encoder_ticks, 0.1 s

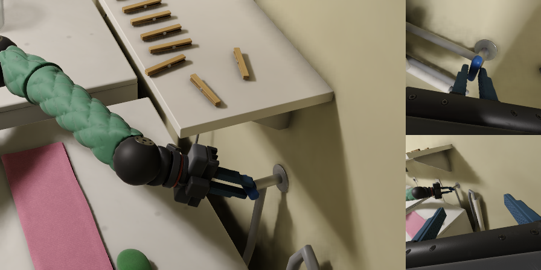R joints 119 25 -117 87 30 31 -100, 873 144 1185, 10 98 -15, 99 -10 2, 110. L joints -26 83 32 123 -155 58 165, 718 650 1023, 88 37 -30, 23 23 95, 20. Torso joints 522. Camera 886 -188 1942, -21 70 -68, 93 36 7
3404,2330,715,3039,2393,2397,914,110,1756,2993,2416,3450,280,2706,3923,20,522

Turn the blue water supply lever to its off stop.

3404,2330,716,3039,2393,2396,914,110,1758,2993,2419,3450,297,2718,3927,0,522
